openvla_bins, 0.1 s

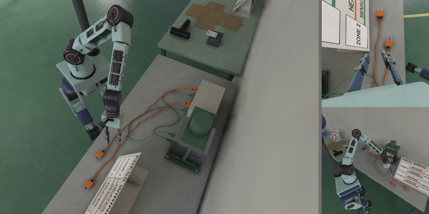R -258 184 1001, -15 83 54, -98 -21 6, 43. Base. Camera 1071, 6 -54 -84

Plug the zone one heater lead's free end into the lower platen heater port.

113 135 132 127 139 142 87 128 128 128
